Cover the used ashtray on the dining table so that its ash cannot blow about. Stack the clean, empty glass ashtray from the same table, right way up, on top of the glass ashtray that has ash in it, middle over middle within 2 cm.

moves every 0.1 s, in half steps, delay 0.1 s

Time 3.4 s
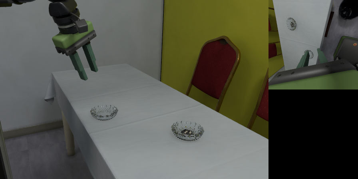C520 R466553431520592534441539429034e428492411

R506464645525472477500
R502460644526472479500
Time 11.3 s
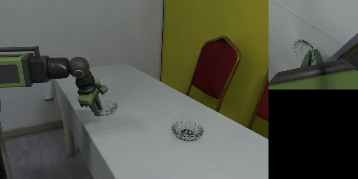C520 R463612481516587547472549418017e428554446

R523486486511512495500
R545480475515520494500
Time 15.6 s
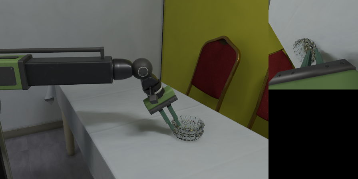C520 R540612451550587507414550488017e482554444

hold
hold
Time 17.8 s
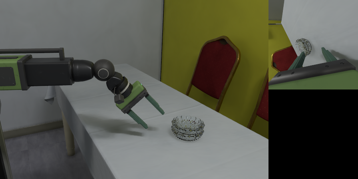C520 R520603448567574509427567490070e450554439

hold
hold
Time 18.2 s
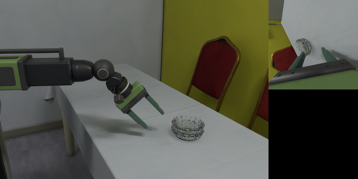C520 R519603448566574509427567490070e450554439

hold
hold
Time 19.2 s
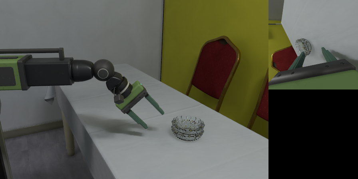C520 R519603448566574509427567490070e450554439

hold
hold
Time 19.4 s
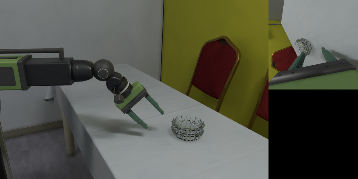C520 R519603448566574509427567490070e450554439

hold
hold
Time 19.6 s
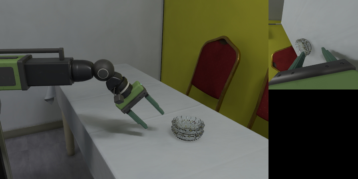C520 R519603448566574509427567490070e450554439

done
